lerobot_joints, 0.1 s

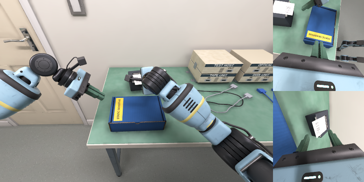R joints 82 11 -49 91 13 -78 132, 683 -42 123, 79 13 -60, 59 11 80, 63. L joints 90 42 -50 94 100 -77 134, 557 138 143, 4 -70 -71, -100 -3 -3, 4. Torso joints 381. Base. Head -1 42. Camera 207 -1 488, 74 -1 -67, -1 -100 0
{"right_j1.pos": 82.2, "right_j2.pos": 11.2, "right_j3.pos": -49.4, "right_j4.pos": 91.4, "right_j5.pos": 12.8, "right_j6.pos": -77.8, "right_j7.pos": 132.1, "right_grip.pos": 58, "left_j1.pos": 89.8, "left_j2.pos": 41.6, "left_j3.pos": -50.2, "left_j4.pos": 93.9, "left_j5.pos": 99.7, "left_j6.pos": -76.9, "left_j7.pos": 134.1, "left_grip.pos": 3, "t1.pos": 381.1, "forward.pos": 0.0, "left.pos": 0.0, "turn_left.pos": 0.0, "pan.pos": -0.8, "tilt.pos": 42.2}

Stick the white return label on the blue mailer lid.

{"right_j1.pos": 82.6, "right_j2.pos": 9.9, "right_j3.pos": -49.2, "right_j4.pos": 86.0, "right_j5.pos": 12.6, "right_j6.pos": -73.7, "right_j7.pos": 130.9, "right_grip.pos": 58, "left_j1.pos": 89.7, "left_j2.pos": 41.6, "left_j3.pos": -50.2, "left_j4.pos": 93.9, "left_j5.pos": 99.7, "left_j6.pos": -76.9, "left_j7.pos": 134.1, "left_grip.pos": 6, "t1.pos": 381.1, "forward.pos": 0.0, "left.pos": 0.0, "turn_left.pos": 0.0, "pan.pos": -0.9, "tilt.pos": 42.2}
